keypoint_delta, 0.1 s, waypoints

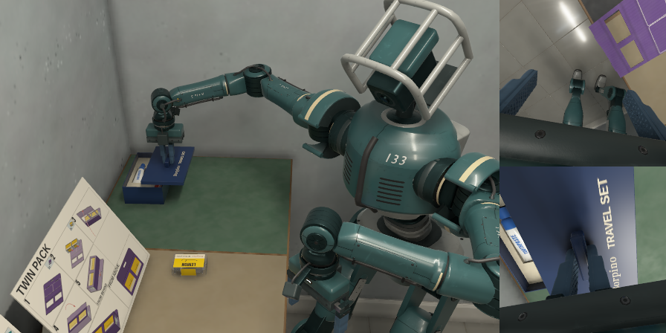R -279 940 1527, 1 100 -1, 100 -1 -8, 13. L 110 804 733, 0 100 0, -62 0 79, 110. Base. Camera 1061, -1 54 84, 100 2 0

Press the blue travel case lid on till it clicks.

R442510520512500500486500502 B500500500
